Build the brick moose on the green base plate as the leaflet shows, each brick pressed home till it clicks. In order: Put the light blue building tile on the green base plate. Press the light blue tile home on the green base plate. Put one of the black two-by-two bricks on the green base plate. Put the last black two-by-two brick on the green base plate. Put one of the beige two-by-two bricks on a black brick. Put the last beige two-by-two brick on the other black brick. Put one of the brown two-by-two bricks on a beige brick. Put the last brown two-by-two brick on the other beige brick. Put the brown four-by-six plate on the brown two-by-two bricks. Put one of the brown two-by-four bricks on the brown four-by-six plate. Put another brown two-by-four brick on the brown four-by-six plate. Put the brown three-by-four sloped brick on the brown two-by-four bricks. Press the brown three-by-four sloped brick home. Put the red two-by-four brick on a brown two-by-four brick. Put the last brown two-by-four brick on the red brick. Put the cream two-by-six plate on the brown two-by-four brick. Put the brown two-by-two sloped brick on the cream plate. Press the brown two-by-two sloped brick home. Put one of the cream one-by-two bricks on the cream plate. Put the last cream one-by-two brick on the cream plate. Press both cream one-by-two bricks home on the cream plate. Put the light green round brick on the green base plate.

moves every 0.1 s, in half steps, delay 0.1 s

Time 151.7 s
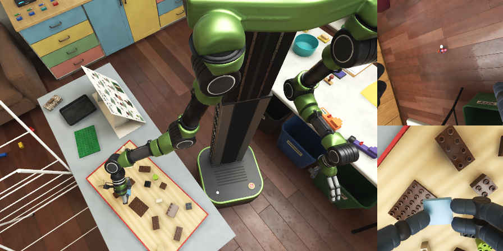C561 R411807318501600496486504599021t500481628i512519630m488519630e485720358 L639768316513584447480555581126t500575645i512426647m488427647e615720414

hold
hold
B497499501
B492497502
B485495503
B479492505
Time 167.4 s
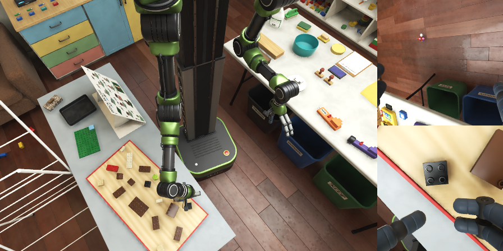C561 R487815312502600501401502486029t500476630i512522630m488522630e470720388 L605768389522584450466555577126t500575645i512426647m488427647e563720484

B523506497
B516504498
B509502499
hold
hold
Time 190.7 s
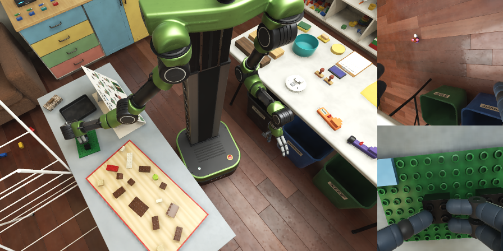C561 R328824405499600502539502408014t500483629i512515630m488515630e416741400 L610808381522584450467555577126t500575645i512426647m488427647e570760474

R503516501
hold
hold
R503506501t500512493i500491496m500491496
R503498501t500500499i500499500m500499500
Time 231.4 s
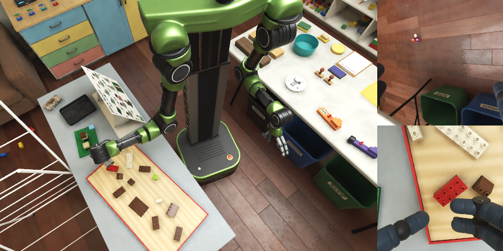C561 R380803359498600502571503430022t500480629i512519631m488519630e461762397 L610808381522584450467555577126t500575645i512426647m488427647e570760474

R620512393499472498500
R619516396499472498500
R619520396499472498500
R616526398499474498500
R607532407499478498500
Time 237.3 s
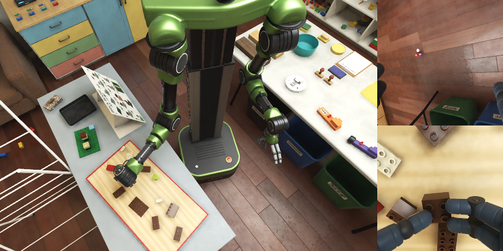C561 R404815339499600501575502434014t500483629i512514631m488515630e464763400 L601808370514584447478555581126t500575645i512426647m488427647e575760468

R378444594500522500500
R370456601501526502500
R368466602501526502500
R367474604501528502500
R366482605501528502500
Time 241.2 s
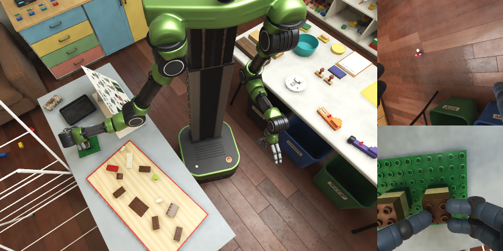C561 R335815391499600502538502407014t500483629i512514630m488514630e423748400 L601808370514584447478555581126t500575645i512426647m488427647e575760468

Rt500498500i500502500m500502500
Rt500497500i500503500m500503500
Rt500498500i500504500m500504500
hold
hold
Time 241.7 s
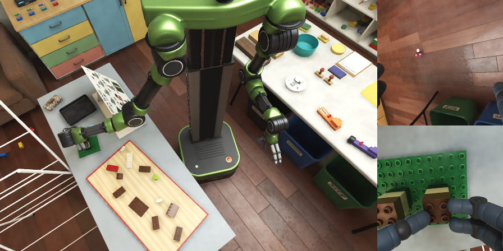C561 R335814391500600502538502407019t500480629i512517631m488517630e423748400 L601808370514584447478555581126t500575645i512426647m488427647e575760468

R503496501t500492500i500509500m500508500
R503490501t500486501i500514501m500514501
R503478501
R506466499500498500500i500508500
R526456477500490500500m500503500
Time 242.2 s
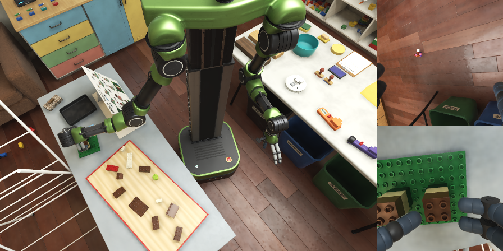C561 R335814391499600502538502407038t500471630i512527631m488527631e423748400 L601808370514584447478555581126t500575645i512426647m488427647e575760468

R553452451500476500500
R584458419500456500500
R605468399500436500500
R618480385500422500500
R622486383500414500500
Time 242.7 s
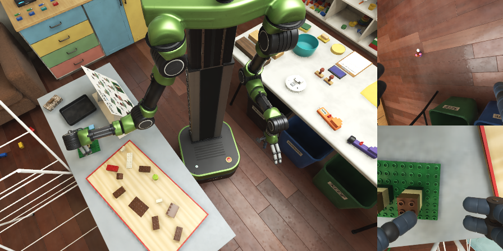C561 R346805379499600502557502418048t500467630i512532631m488532631e436755399 L601808370514584447478555581126t500575645i512426647m488427647e575760468

R621492382500410500500
R622496383499408498500
R621502382497406499500
R621504382497406499500
R621506382497406499500
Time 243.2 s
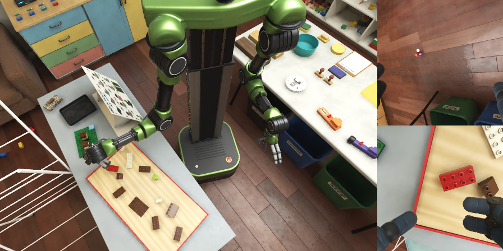C561 R372803354498600501595502469048t500467630i512532631m488532631e455761402 L601808370514584447478555581126t500575645i512426647m488427647e575760468

R621510382497406499500
R621514382497408499500
R621518382497408499500
R619522383499412498500
R616530386499416498500
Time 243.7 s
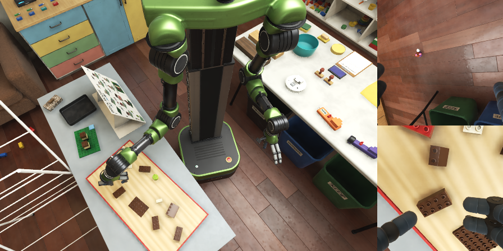C561 R397806328497600500593502536048t500467630i512532631m488532631e465763404 L601808370514584447478555581126t500575645i512426647m488427647e575760468

R607538394497428499500
R594544407497442499500
R570548431497462499500
R546546458498478496500
R523534479
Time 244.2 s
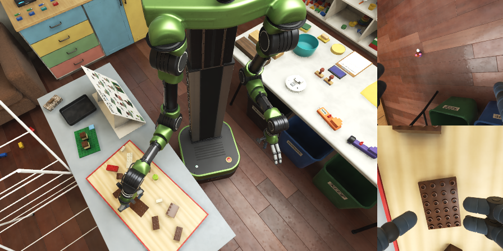C561 R418814307497600499564502577048t500467630i512532631m488532631e466763400 L601808370514584447478555581126t500575645i512426647m488427647e575760468

hold
hold
hold
hold
R502518504
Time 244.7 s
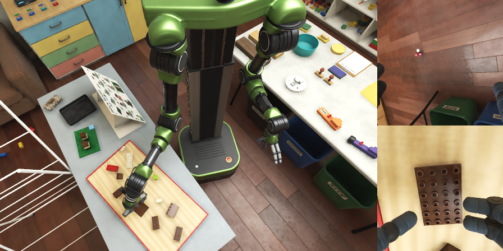C561 R421818304499600498561502579048t500467630i512532631m488532631e466762398 L601808370514584447478555581126t500575645i512426647m488427647e575760468

R502536504
R502546504
R501538502
R501526502
R501516502
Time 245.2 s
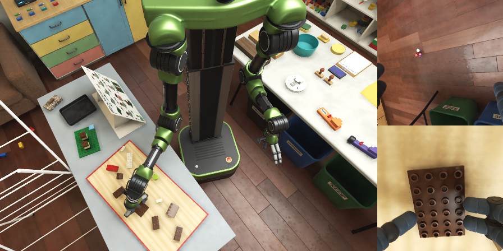C561 R421825304499600499561502579048t500467630i512532631m488532631e466762398 L601808370514584447478555581126t500575645i512426647m488427647e575760468

R501508502
hold
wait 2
Rt500504500i500496500m500496500
Rt500505500i500495500
hold
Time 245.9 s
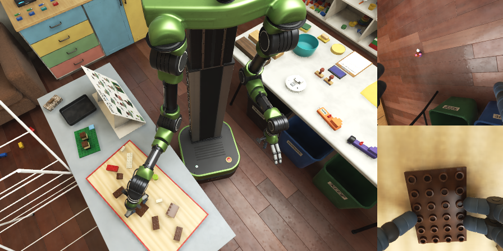C561 R422827304499600498561502579048t500467630i512532631m488532631e466762398 L601808370514584447478555581126t500575645i512426647m488427647e575760468

Rt500501499m500499499
Rt500510495i500493497m500493497
Rt500518490i500487494m500487494
Rt500525486i500482492m500482492
Rt500524486
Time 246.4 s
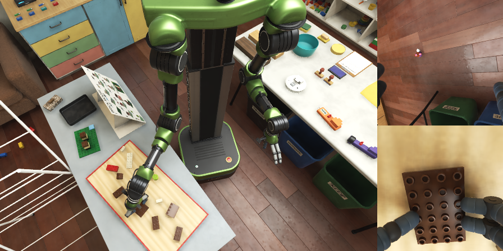C561 R422827304499600498561502579043t500469629i512530631m488530631e466762398 L601808370514584447478555581126t500575645i512426647m488427647e575760468

Rm500481492
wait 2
R499486503
R497472504
R489446513
R476424527499504503500
R453414552501512502500
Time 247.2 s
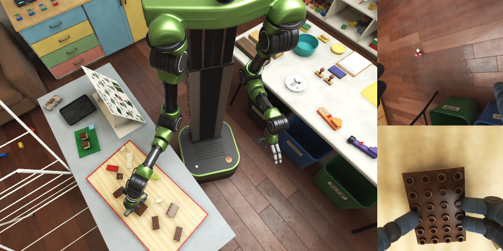C561 R420822305499600498561502579043t500469629i512530631m488530631e466763399 L601808370514584447478555581126t500575645i512426647m488427647e575760468

R432418577500522500500
R413434596500530500500
R402448606500534500500
R398462611500536500500
R396474612502538499500
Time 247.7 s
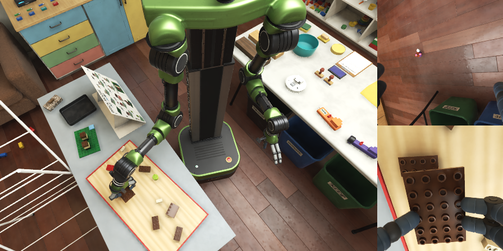C561 R404807322498600498574503567043t500469629i512530631m488530631e467764405 L601808370514584447478555581126t500575645i512426647m488427647e575760468

R396486612503538501500
R398496611503536501500
R407508602501532502500
R418518589501526502500
R442528565501518502500
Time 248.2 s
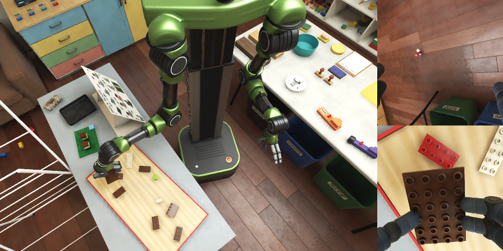C561 R385805343499600498588502547043t500469629i512530631m488530631e465764409 L601808370514584447478555581126t500575645i512426647m488427647e575760468

R463532542
R482524521
hold
hold
hold
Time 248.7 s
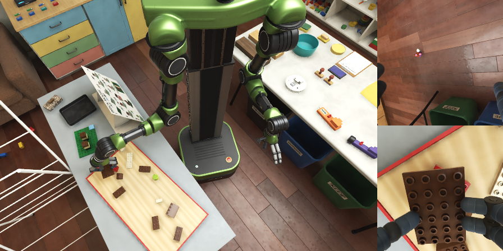C561 R376810352498600499592502540043t500469629i512530631m488530631e464764409 L601808370514584447478555581126t500575645i512426647m488427647e575760468

hold
L501498502
R501500502e501492502 L501492502e500492500
Re501484502 L501484502e500484500
Re503474501 L501474502e500472500
Re503466501 L501466502e500466500
Re503458501 L501458502e500458500
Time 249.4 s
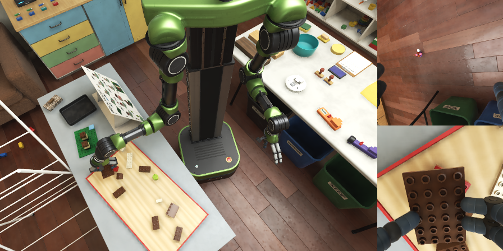C561 R376810352498600499592502540043t500469629i512530631m488530631e464762410 L601806370514584447478555581126t500575645i512426647m488427647e575758468

Re503452501 L501454502e500452500
Re501450502 L501450502e500450500
Re500450500 L501450502e500450500
Re500452500 L501452502e500452500
Re499456498 L501456502e500456500
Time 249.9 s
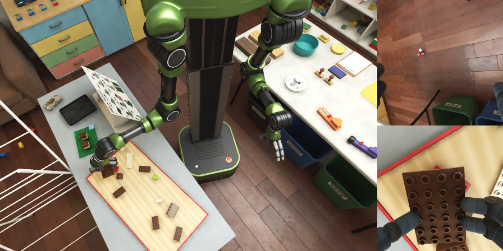C561 R376810352498600499592502540043t500469629i512530631m488530631e464752410 L601796370514584447478555581126t500575645i512426647m488427647e575748468

Rt500523487i500481491e499462498 L501462502e500462500
R501496502e499470498 L501470502e500470500
Re499480498 L501480502e500480500
hold
hold
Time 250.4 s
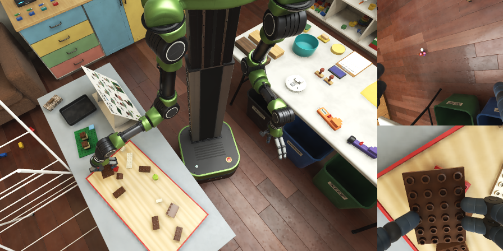C561 R376810352498600499592502540043t500469629i512530631m488530631e463744409 L601788370514584447478555581126t500575645i512426647m488427647e575741468

hold
R492478511500518500500
R484462522500538500500
R477456528500566500500
R476466531500584500500
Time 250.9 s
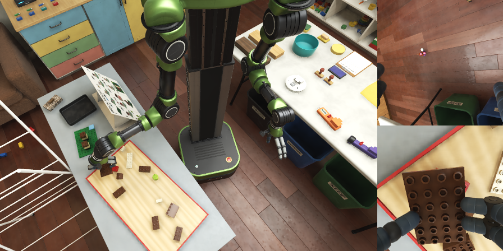C561 R375807354498600499596502528043t500469629i512530631m488530631e463744409 L601788370514584447478555581126t500575645i512426647m488427647e575740468

R475474529500594500500
R475482529500598500500
R474484527500600500500
R476488527502600499500
R476488524502600499500
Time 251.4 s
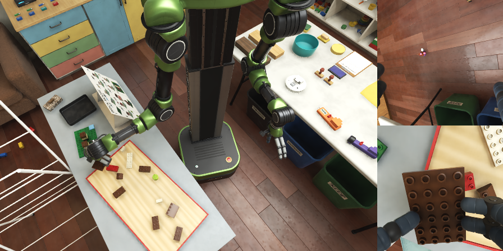C561 R369802360498600500592502461043t500469629i512530631m488530631e457742405 L601788370514584447478555581126t500575645i512426647m488427647e575740468

R477488526502600499500
R477490526502600499500
R477490526502600499500
R477492526502600499500
R477492526500600500500
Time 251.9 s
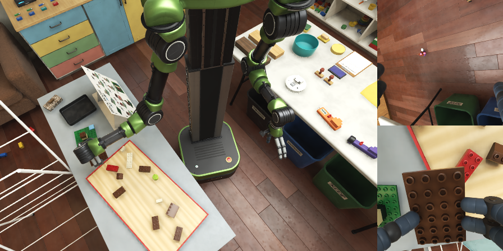C561 R364801365499600501542501409043t500469629i512530631m488530631e445738397 L601788370514584447478555581126t500575645i512426647m488427647e575740468

R473494526498600501500
R467494522497598504500
R452498516491598509500
R443502512487596514500
R440504511482598514500
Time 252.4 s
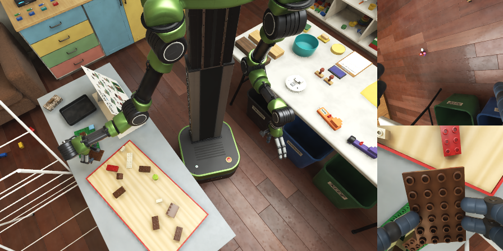C561 R357800369496600499470498404043t500469629i512530631m488530631e430730393 L601788370514584447478555581126t500575645i512426647m488427647e575740468

R446504513483598511500
R456502519486598507500
R465500523487598505500
R476498527488598499500
R484496529488598495500
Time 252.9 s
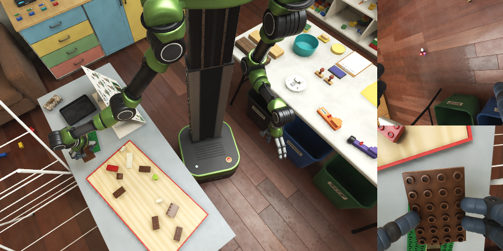C561 R346802372487599495416486448043t500469629i512530631m488530631e418723395 L601788370514584447478555581126t500575645i512426647m488427647e575740468

R491492530491598491500
R499492532493598488500
R507490535495598482500
R515488537496598480500
R515488537496598480500
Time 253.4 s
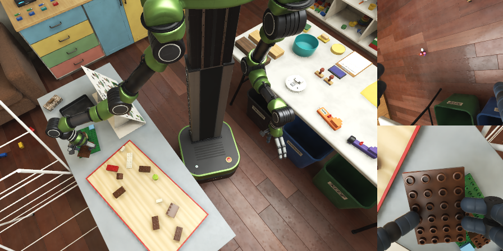C561 R345801378492600498402493518043t500469629i512530631m488530631e413721401 L601788370514584447478555581126t500575645i512426647m488427647e575740468

R512490535498598483500
R501494531498598488500t500523489
R493498529499598494500
R485500528499600498500
R483500527498600501500
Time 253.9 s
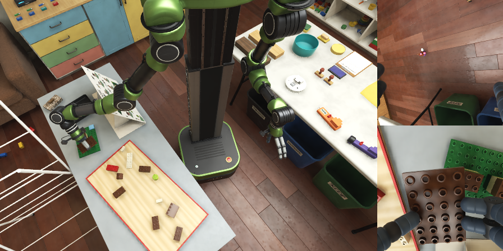C561 R346799384501600499438502579043t500469630i512530631m488530631e417725409 L601788370514584447478555581126t500575645i512426647m488427647e575740468

R480500526498600501500
R479502525498600501500
R479504525500600500500
R480504526500598500500
R480504526500598500500
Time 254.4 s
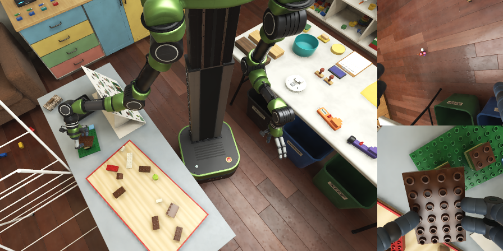C561 R341800389501600498500502600043t500469630i512530631m488530631e426732414 L601788370514584447478555581126t500575645i512426647m488427647e575740468

R478506527499600503500
R478508527501600502500
R478510527501598502500
R477510526501590502500
R479516525501580502500
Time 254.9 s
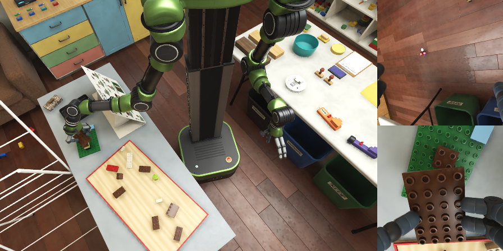C561 R336802396500600498572502569043t500469630i512530631m488530631e434736415 L601788370514584447478555581126t500575645i512426647m488427647e575740468

R480520522501560502500
R484526517501540502500
R490526512
R497522506
R502516504
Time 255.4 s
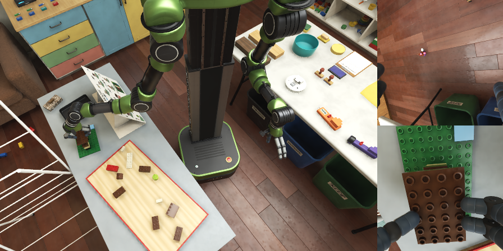C561 R332807399498600499592502540043t500469630i512530631m488530631e434736414 L601788370514584447478555581126t500575645i512426647m488427647e575740468

R503512501 L503500501
R503508501
R503506501
hold
hold
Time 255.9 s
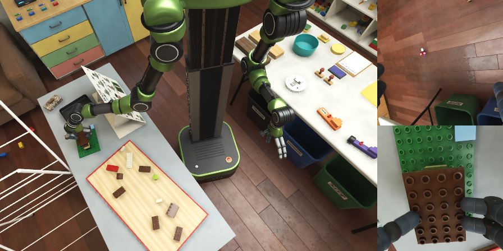C561 R332810399498600499592502540043t500469630i512530631m488530631e433735414 L601788370514584447478555581126t500575645i512426647m488427647e575740468

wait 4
R502498499
hold
hold
R502500499500502500500
R502500499500504500500
hold
R502498499
hold
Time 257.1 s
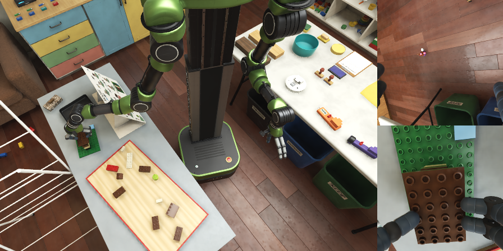C561 R332810399498600499592502538043t500469630i512530631m488530631e433735414 L601788370514584447478555581126t500575645i512426647m488427647e575740468

hold
hold
R501504502
R501510502
R501514502
R501514502
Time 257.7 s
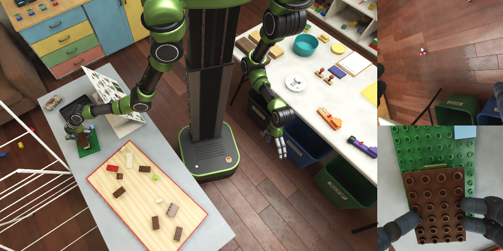C561 R332811399498600499592502538043t500469630i512530631m488530631e433735414 L601788370514584447478555581126t500575645i512426647m488427647e575740468

R503514501
R503516501
R503520501
R503526501
R504530503
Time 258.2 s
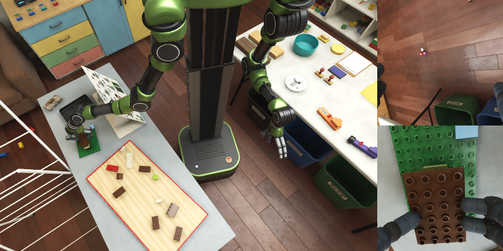C561 R332812399497600499592503538043t500469629i512530630m488530630e432735413 L601788370514584447478555581126t500575645i512426647m488427647e575740468

R505534502t500524486i500482493
R505530502
hold
hold
R503512501t500519491i500486496m500486496
R503498501t500507498i500495499m500495499
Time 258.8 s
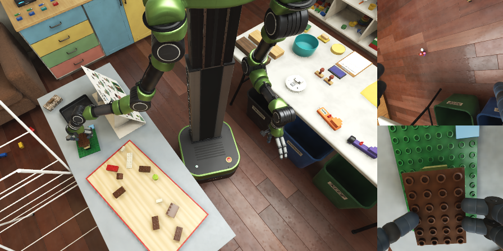C561 R332813399497600499592503538044t500469629i512530629m488530630e432735413 L601788370514584447478555581126t500575645i512426647m488427647e575740468

R501494502t500499500i500501500m500501500
Rt500499501
hold
Ri500501500m500501500
Rt500499500
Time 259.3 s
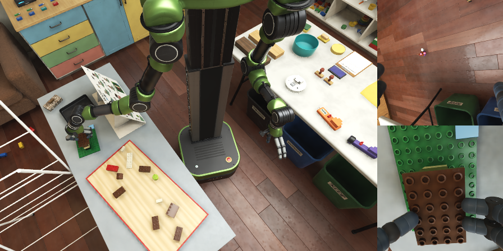C561 R332813399498600499592502538045t500468629i512530629m488530630e433735414 L600788370514584447478555581126t500575645i512426647m488427647e575740468

Ri500501501m500501501
R502498499i500501501m500501501
R502494499
R502484499
R503472501
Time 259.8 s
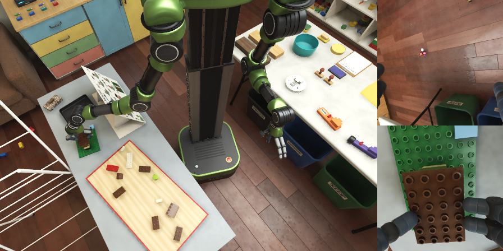C561 R332813399498600499592502538047t500467629i512532630m488532631e433735414 L601788370514584447478555581126t500575645i512426647m488427647e575740468

R512460489500494500500
R531452465500484500500
R554452435500464500500
R575460406500442500500
R590474389500422500500
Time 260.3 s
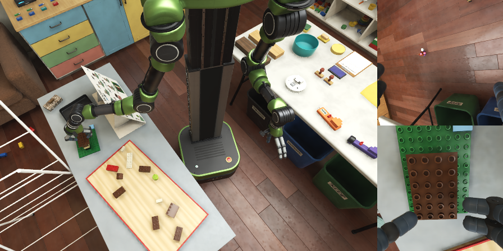C561 R336805394498600499589502546047t500467629i512532630m488532631e438737413 L601788370514584447478555581126t500575645i512426647m488427647e575740468

R596484381500410500500
R596492379499404498500
R595496380499402498500
R596502381499402498500
R596504381497404499500
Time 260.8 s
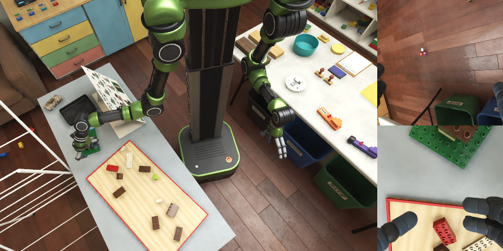C561 R355801370499600499545501589047t500467629i512532630m488532631e447740409 L601788370514584447478555581126t500575645i512426647m488427647e575740468

R596508381497404499500
R595512380497404499500
R595518380499404498500
R596526379499406498500
R591534386498414496500
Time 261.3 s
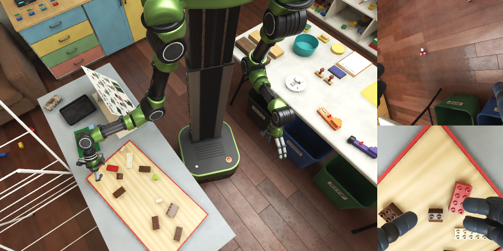C561 R373803347499600499484501599047t500467629i512532630m488532631e447740403 L601788370514584447478555581126t500575645i512426647m488427647e575740468

R582540398499428498500
R563544422499450498500
R545544449499472498500
R525536475
R513520491
